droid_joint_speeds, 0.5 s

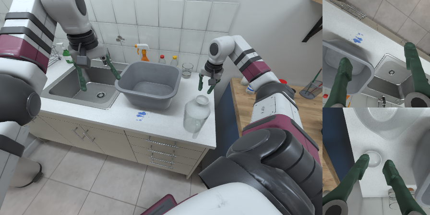R joints 24 71 76 -115 105 -126, 413 -479 185, 5 -4 -100, 88 48 2, 28. L joints 100 -1 22 -158 115 -151, 528 -51 332, 0 0 -100, 0 100 0, 100. Torso joints 872. Camera 117 -41 606, 55 -34 -76, -52 -85 0

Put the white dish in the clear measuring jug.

[0.25, -0.30, -0.77, -0.56, -0.26, 0.13, 0.72, 0.00, 0.00, -0.01, 0.00, -0.01, 0.00, 0.00, 0.000]
